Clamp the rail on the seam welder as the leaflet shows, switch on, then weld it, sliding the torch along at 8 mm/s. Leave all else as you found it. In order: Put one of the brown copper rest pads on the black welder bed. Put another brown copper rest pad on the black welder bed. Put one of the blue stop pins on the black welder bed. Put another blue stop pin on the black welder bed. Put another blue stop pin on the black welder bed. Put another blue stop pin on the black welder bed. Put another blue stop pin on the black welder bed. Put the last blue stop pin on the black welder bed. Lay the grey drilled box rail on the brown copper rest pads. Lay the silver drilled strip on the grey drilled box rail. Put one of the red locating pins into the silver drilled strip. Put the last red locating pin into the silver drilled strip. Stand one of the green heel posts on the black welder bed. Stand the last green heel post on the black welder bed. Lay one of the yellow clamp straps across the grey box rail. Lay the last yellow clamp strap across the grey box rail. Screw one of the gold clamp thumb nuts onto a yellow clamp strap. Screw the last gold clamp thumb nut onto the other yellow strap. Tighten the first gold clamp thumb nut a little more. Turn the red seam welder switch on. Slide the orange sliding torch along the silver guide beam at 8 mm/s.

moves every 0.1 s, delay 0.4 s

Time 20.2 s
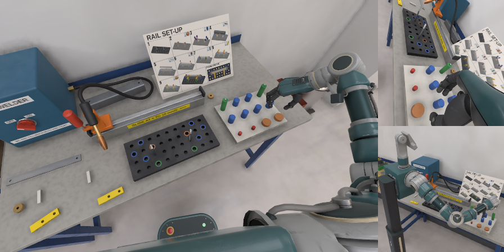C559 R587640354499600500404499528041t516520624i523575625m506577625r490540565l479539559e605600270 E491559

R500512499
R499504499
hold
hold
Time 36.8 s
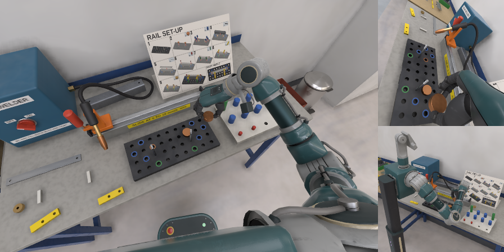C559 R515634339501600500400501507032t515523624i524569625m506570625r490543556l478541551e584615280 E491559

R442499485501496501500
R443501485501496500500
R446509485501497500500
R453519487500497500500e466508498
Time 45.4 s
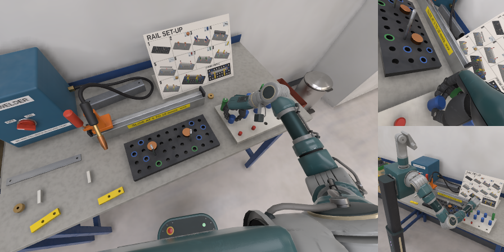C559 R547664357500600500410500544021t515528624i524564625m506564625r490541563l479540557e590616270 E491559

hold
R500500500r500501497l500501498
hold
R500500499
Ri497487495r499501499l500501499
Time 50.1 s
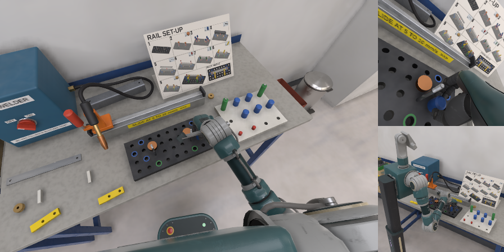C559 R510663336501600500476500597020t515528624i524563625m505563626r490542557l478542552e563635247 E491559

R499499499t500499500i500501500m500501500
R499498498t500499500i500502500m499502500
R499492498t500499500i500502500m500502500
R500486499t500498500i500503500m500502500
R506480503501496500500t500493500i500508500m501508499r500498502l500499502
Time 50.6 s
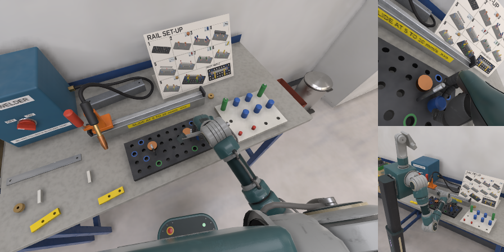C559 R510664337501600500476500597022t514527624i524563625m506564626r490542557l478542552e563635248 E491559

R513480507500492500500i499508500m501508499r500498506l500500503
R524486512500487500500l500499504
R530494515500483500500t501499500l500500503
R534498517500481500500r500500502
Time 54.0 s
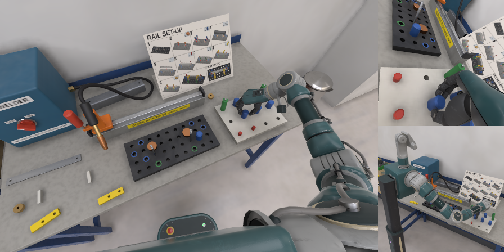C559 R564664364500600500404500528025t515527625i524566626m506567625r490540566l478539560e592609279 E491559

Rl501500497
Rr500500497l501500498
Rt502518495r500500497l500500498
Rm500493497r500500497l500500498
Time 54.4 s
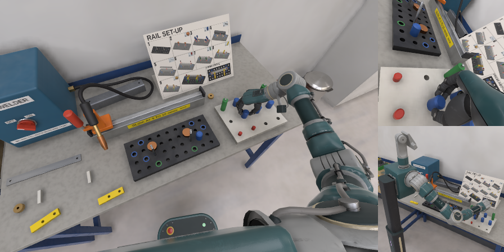C559 R564664364500600500404500528022t515528624i524564625m506565624r490540565l479539559e592609279 E491559

hold
Rt503518495r500501497l500501498
R499495498
R499488498r500501497l500501498
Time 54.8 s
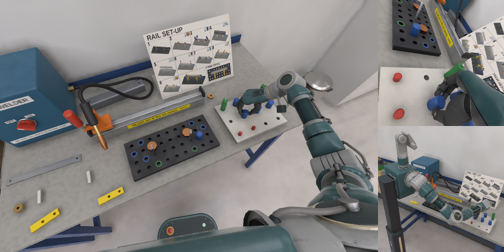C559 R564664364500600500404500528021t515529624i525564626m506564625r490540561l479540555e592609279 E491559

R499478499
R499470499r500501498l500501498
R499460499t502519494i497488496m500493497
R498450499t503521493i497487496m500491497r500501499
R493445497t503524491i497485495m500490496r500502499
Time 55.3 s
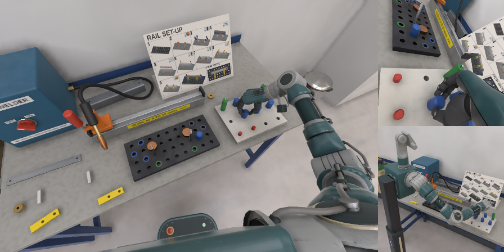C559 R563662364500600500404500528021t515529624i525565626m506564625r490541558l478541553e592608279 E491559

R484446492t503525491
R472458485
R459472480
R450488476
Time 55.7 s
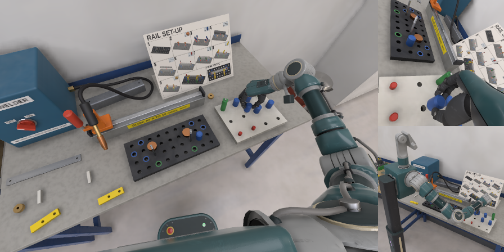C559 R563648364500600500404500528021t515529624i524565626m506564625r490542556l478542551e596604279 E491559

R447495475
R447499474
R447499474
R447500474
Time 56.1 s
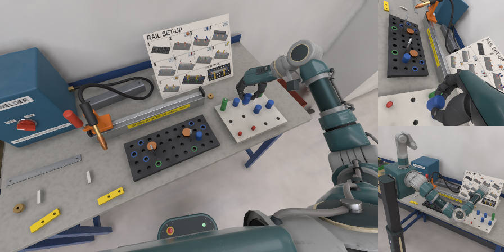C559 R554631359501600500404501528020t516529624i524565626m506564625r490543556l478542551e598602279 E491559

R447500474
R447500473e479517504
R447499474e476518505
R446499474
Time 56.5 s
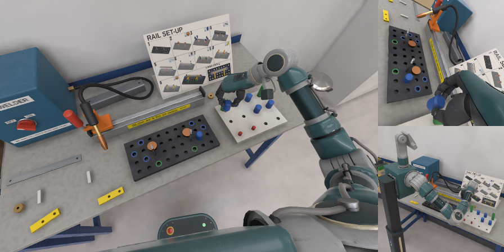C559 R533630349501600500404501528020t516529624i524565626m506564625r490543556l478542551e595606278 E491559

R446499474
R447499474
R448499474
R447500474
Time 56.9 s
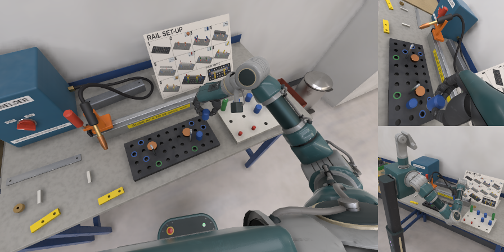C559 R513630339501600500404501528020t516529624i524565626m506564625r490543556l478542551e587613280 E491559

R447500474
R447499473e458513505
R447499473
R449505475
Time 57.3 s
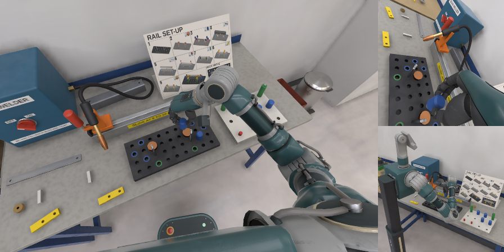C559 R492630330501600500404501528020t516529624i524565626m506564625r490543556l478542551e575618284 E491559

R454515478
R465527482
R479537488
R491544494
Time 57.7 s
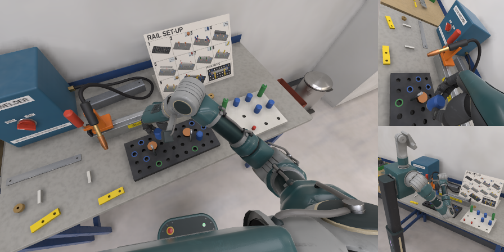C559 R471630319501600500404501528020t516529624i524565626m506564625r490543556l478542551e559623286 E491559

R498546497
R501541498
R501532500
R500519500
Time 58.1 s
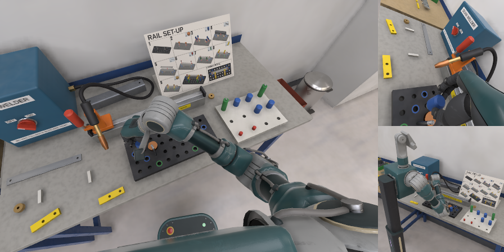C559 R457640313501600500404501528020t516529624i524565626m506564625r490543556l478542551e550627283 E491559

R499508499
hold
hold
hold
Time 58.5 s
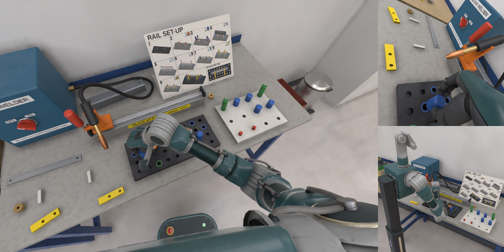C559 R456656312501600500404501528020t516529624i524565626m506564625r490543556l478542551e552630277 E491559

R499501498
R499502497
R499504497
R500504498
R500506499
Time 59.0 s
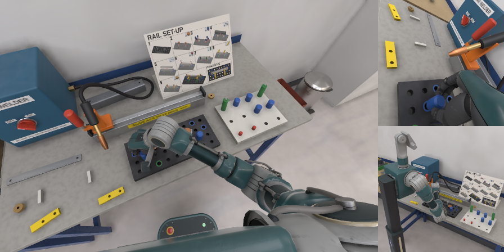C559 R456658312500600500404500528020t516529624i524565626m506564625r490543556l478542551e553630276 E491559

R500506499
R499506499
R499505499
R499505499
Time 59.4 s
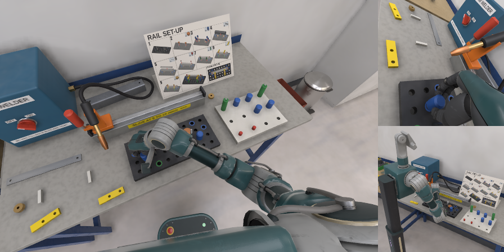C559 R456660312500600500404500528020t516529624i524565626m506564625r490543556l478542551e553630275 E491559

R499504499
R500503499
hold
hold
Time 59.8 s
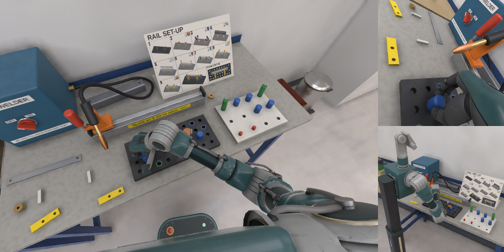C559 R456663312500600500404500528020t516529624i524565626m506564625r490543556l478542551e553631275 E491559

Rt503519494i498488496m499493497
R499500499t501507498i499496499m500497499
Rt500499500i500501500m500501500
R499498499t500499500i500501500m501501500
R499492498t500499500i500502500m500502500
R499484499t500498500i500502500m500502500
R499471499t500495500i500506500m500505500r500499501l500499501
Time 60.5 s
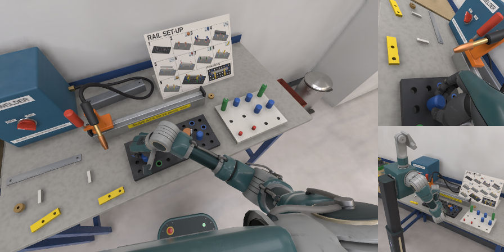C559 R456663312500600500404500528022t516528624i524565626m506564625r490543556l478542551e554631274 E491559

R499460499t500492500i500507500m500508500r500499502l500500503
R501450501t500494500m500506500r500498506l500499503
R506447505i499502499r500499504l501498506
R520455514r500497504e505489519
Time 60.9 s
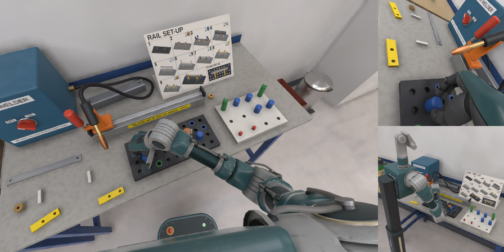C559 R456659312500600500404500528027t515526624i524568626m506567625r490543556l478542551e553631275 E491559

R533469522r500498503l500500503
R543484528r500499503l500500502
R546493531
R547499532r500500502
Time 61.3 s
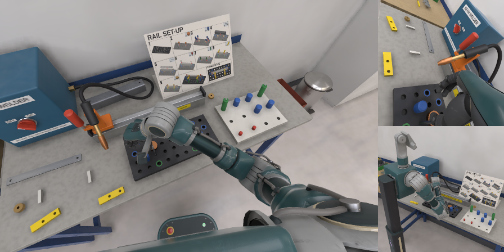C559 R458640313500600500404500528040t515519624i524574625m506574625r490541561l478540556e552628282 E491559

R547500532r500501501
R547500532r500501501
R547499532
R547499532e525487499
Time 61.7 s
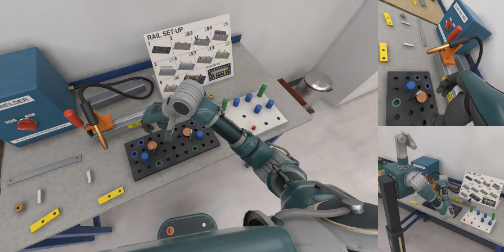C559 R475634325500600500404500528040t515519624i523574625m506574625r490539564l478539559e561623286 E491559

R547499532
R547500532
R547499532
R547499532
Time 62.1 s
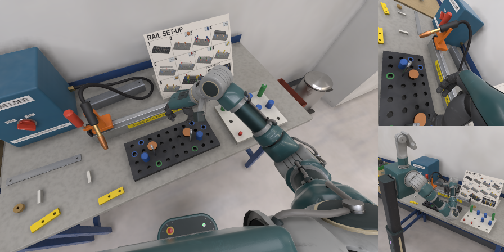C559 R494634338500600500404500528040t515519624i523574625m506574625r490540565l478539559e575617286 E491559

R547499532
R547499531r500500501
R547499531
R547499531
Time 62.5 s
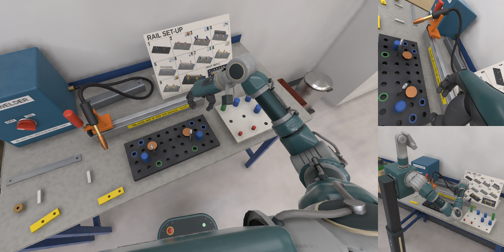C559 R513634351500600500404500528040t515519624i523574625m506574625r490540565l478539559e583612286 E491559

R547499532
R546501531
R544505530
R536517524
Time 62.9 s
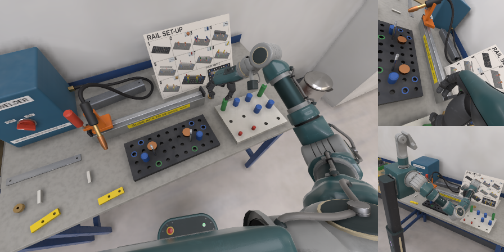C559 R532634365500600500404500528040t515519624i523574625m506574625r490540566l478539559e588606288 E491559

R526531517
R513542508
R505544502
R500541498
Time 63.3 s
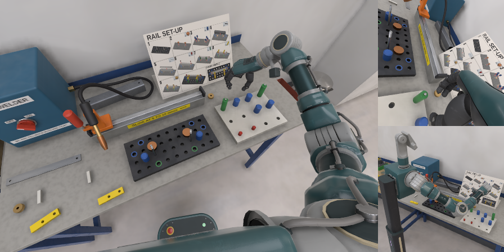C559 R551636377500600500404500528040t515519624i523574625m506574625r490540566l478539559e588600294 E491559

R499535498
R499527499
R499520498
R499511498
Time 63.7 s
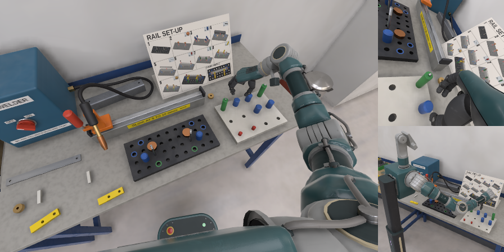C559 R556652381500600500404500528040t515519624i523574625m506574625r490540566l478539559e584601296 E491559

hold
R499499499
hold
hold
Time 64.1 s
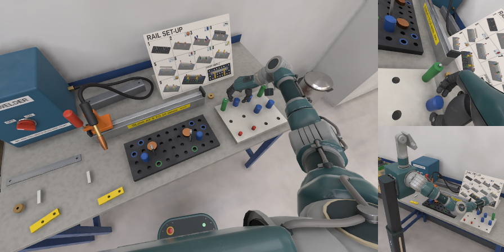C559 R556663381500600500404500528040t515519624i523574625m506574625r490540566l478539559e580604296 E491559

hold
hold
R499498498
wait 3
R499500498t500505500i500496500m500496500
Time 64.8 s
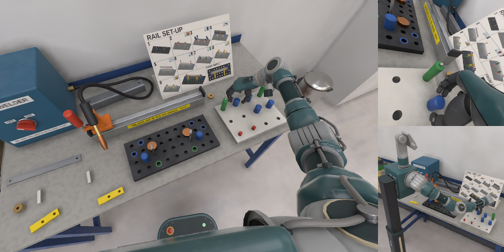C559 R556663381500600500404500528040t515519624i523574625m506574625r490540566l478539559e580604297 E491559

R499501498
Rt500505500i500496500m500496500
Rt500504500i500496500m500496500
Rt499504500m500496500
Rt499504500i500496500m500496500
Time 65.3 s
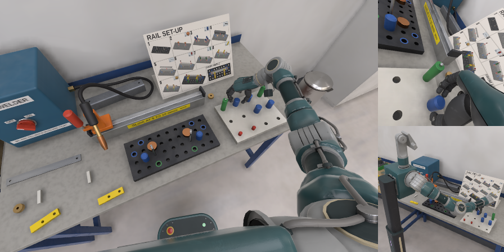C559 R556663381500600500404500528036t515522624i523572625m506572625r490540566l478539559e580604296 E491559

Rt500505500i500496500m500496500
Rt500499500m500501500
Rt500504499i500499500m500498500
Rt501515496i499495499m500494498r500500498l501500499
Rt502524492i499491497m499489496r500500497l501500497
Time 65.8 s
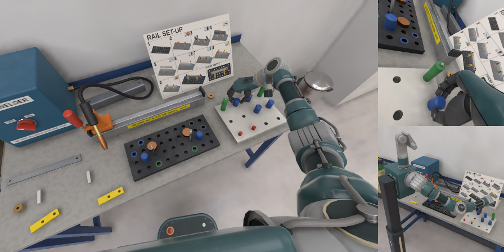C559 R556663381500600500404500528025t515527625i523566625m506567625r490540566l478539559e580604296 E491559

hold
Rt502522493i499489497m500488496r500500497l501500497
Rr500500497
R499498499t502523492m500488495l500500498
R499491498i498489496r499500497l500500498
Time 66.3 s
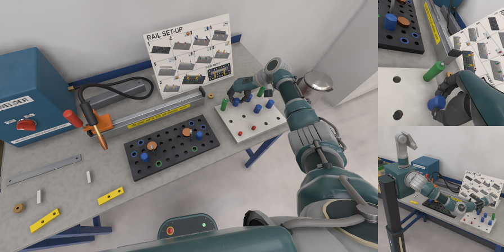C559 R556663381500600500404500528021t515530624i524565625m506566625r491540564l479539557e580604296 E491559

R499483498t502524492l500500498
R499472499t502525491i498488496m499487495r500501497l500501498
R498464498m499488495
R497453498
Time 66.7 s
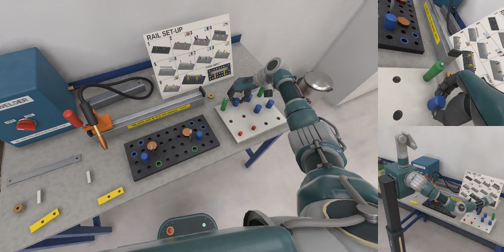C559 R556663381500600500404500528021t515530624i524565625m507566625r491540561l479539554e580604296 E491559

R494448494r500501499l500501499
R482453486
R469465475
R459481466r499501499l500501499
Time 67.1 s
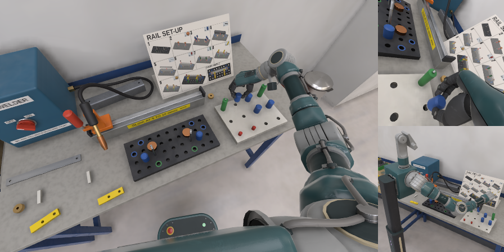C559 R556652380501600500404500528020t515530624i524565625m506565625r490541558l479540552e583603295 E491559

R455492463
R453499462
R453500462
R454501462
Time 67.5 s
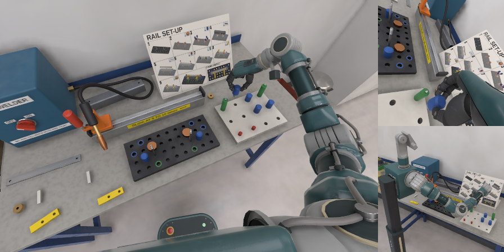C559 R548636374501600500404501528020t515530624i524565625m505565625r490541557l478541551e587601293 E491559

R456504463
R463516470
R472529477
R485540487
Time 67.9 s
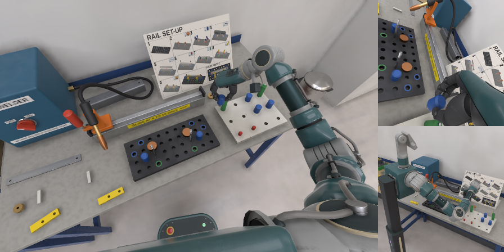C559 R530635359501600500404501528020t515530624i524565625m505565625r490542556l478542551e589607286 E491559

R494542494
R500536498
R500526499
R499513499
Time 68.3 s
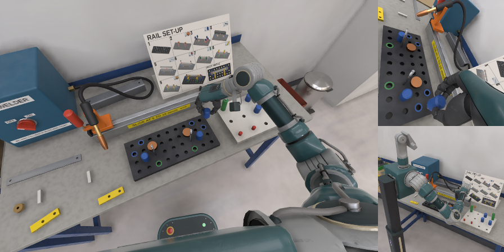C559 R517643349501600500404501528020t515530624i524565625m505565625r490542556l478542551e586613281 E491559

R499504499
hold
hold
R499499500
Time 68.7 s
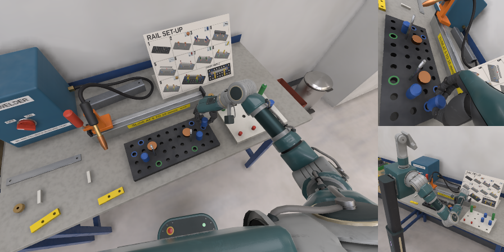C559 R516657348500600500404500528020t515530624i524565625m505565625r490542556l478542551e584617277 E491559

R498501501
R498503502
R498504501
R499505499
R499505498t502524492i497487496r500501499
R500505498
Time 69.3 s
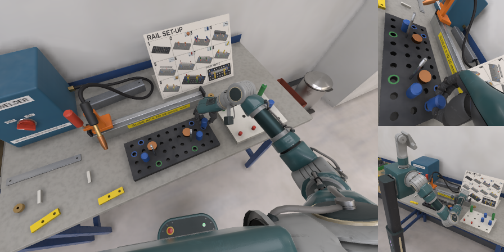C559 R516658349500600500404500528020t515530624i524565625m505565625r490542556l478542551e584617277 E491559

R500504498
R499505498
R499505499
R499505499
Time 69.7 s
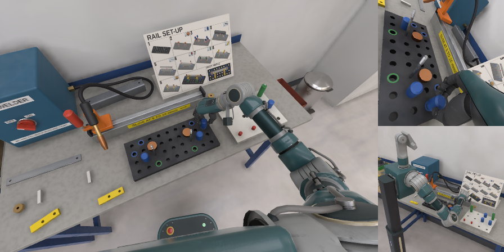C559 R516660349500600500404500528020t515530624i524565625m505565625r490542556l478542551e583618276 E491559

R500505499
R499504499
hold
hold
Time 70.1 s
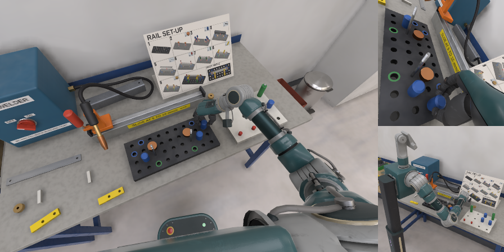C559 R516662349500600500404500528020t515530624i524565625m505565625r490543556l478542551e583618276 E491559

Rt501518494i498490497m501491497
R499500499t500506498i499497499m500497499
R500499499t500499500i500501500m500501500
R500498499t500499500
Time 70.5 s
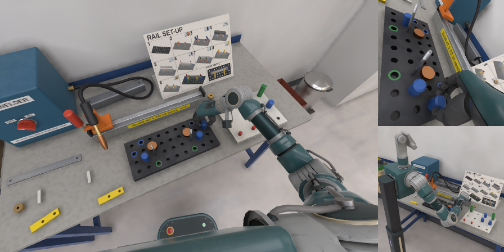C559 R516664349500600500404500528020t515530624i524565625m505565625r490543556l478542551e582619276 E491559

R500493499t500499500i500502500m500502500
R500485499t500498500i500502500m500502500
R503474500t500494500i500506500m500505500r500499501l500499501
R509469502500499500500t500492500i500507500m500507500r500499502
R525476508500498500500t500494500i500505500m501505500r500500505l501498505
R541488513500496500500r500499504l501499504
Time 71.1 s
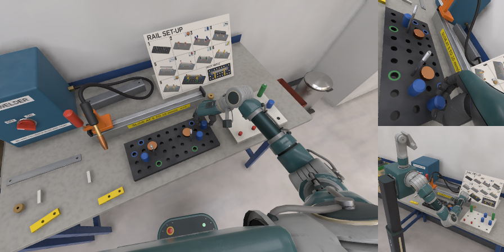C559 R516662349500600500404500528026t515527624i524568625m505568625r490543556l478542551e583618276 E491559

R551497516500496500500r500499507l501499506
R552499517500496500500
R552499517500496500500r500499503l500499503
R551499517500496499500r500500502
